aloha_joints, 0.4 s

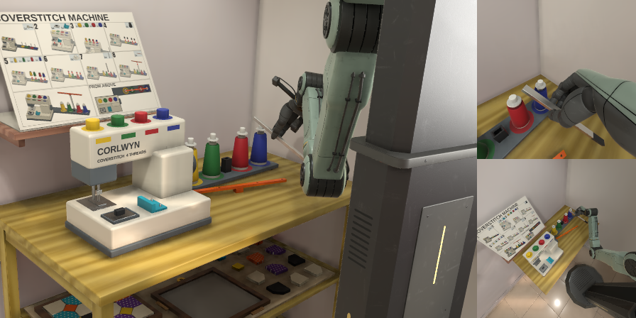R joints 31 20 104 8 -78 32, 668 -270 152, 40 28 -87, 61 -79 2, 10, tips 20 41 148, 31 70 150, 9 70 151, -13 52 67. Torso joints 594. Base. Camera -704 752 615, 80 -51 -31, -52 -85 6
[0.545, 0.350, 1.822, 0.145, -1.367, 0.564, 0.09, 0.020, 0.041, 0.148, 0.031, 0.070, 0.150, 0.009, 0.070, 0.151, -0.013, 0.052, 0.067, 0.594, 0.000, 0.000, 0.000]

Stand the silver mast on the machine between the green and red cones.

[0.507, 0.274, 1.926, 0.197, -1.237, 0.829, 0.00, 0.023, 0.069, 0.137, 0.028, 0.056, 0.144, 0.007, 0.055, 0.143, -0.013, 0.052, 0.067, 0.594, 0.000, 0.000, 0.000]
